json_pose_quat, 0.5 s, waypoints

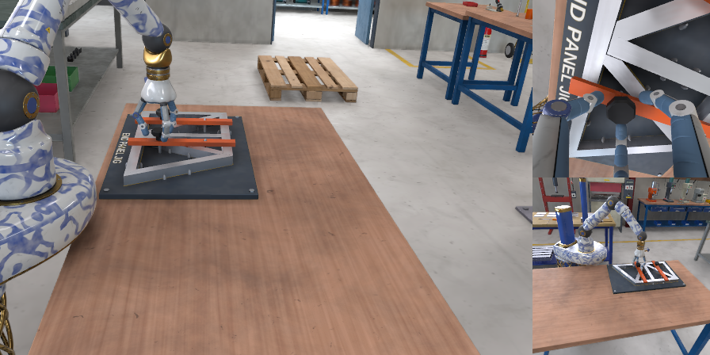R 537 98 75, 0 0 -100, 54 -84 0, 58, tips 0 -37 147, 32 19 147, -32 19 147. Base. Camera -467 -913 604, 76 50 -42, 57 -82 6
{"arm": {"position": [0.537, 0.098, 0.075], "rotation": [0.000, -0.960, -0.280, -0.002], "gripper": 0.058, "thumb": [0.000, -0.037, 0.147], "index": [0.032, 0.019, 0.147], "middle": [-0.032, 0.019, 0.147]}, "base": [0.000, 0.000, 0.000]}

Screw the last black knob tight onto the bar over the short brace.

{"arm": {"position": [0.537, 0.097, 0.076], "rotation": [-0.001, -0.660, -0.751, -0.002], "thumb": [0.000, -0.036, 0.147], "middle": [-0.032, 0.018, 0.147]}}
